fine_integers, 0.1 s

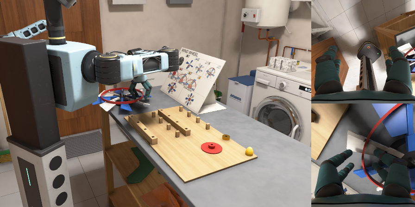R 477 -83 60, 3 -12 -99, -25 96 -13, 46, tips 18 -31 131, 19 31 131, -19 31 131, -19 -31 131. L 349 402 216, 0 0 -100, 57 -82 0, 112, tips 19 66 131, 19 -66 131, -19 -66 131, -19 66 131. Base. Camera -609 -862 553, 78 50 -37, 54 -84 0
47688,-8302,5971,-3895,30944,-1955,4606,1846,-3116,13059,1857,3110,13050,-1857,3070,13104,-1857,-3096,13076,34872,40202,21592,-29960,-9408,13,11170,1857,6608,13105,1857,-6607,13105,-1857,-6607,13105,-1857,6610,13103,0,0,0

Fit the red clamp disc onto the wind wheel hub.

47716,-8262,6937,-3896,30942,-1957,4705,1845,-3139,13062,1857,3136,13049,-1857,3136,13068,-1857,-3199,13102,34867,40189,21599,-29947,-9404,2,11170,1857,6611,13104,1857,-6607,13105,-1857,-6607,13104,-1857,6614,13101,5,7,3
